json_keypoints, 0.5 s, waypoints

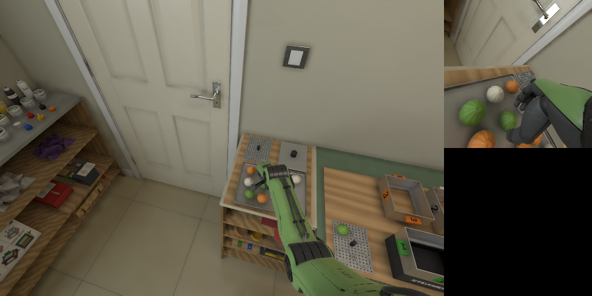R 613 -247 54, 1 -21 -98, 100 9 0, 46, tips 15 17 125, 24 78 126, 7 78 125, -10 40 66. Base. Camera 129 -9 821, 67 -8 -74, -11 -99 0
{"arm": {"points": [611.0, -221.6, 171.3, 579.7, -249.4, 54.1, 645.5, -243.7, 53.8], "thumb": [15.3, 16.7, 124.7], "index": [23.7, 77.6, 125.5], "middle": [6.6, 77.7, 125.4], "ring": [-9.9, 39.9, 66.3]}, "base": [0.0, 0.0, 0.000]}

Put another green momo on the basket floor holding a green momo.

{"arm": {"points": [610.0, -221.8, 148.6, 580.0, -249.3, 31.3, 643.5, -243.8, 31.1], "thumb": [15.3, 19.1, 124.7], "index": [23.7, 75.2, 125.6], "middle": [6.6, 75.7, 125.4], "ring": [-9.9, 39.9, 66.0]}, "base": [0.1, 0.0, 0.000]}
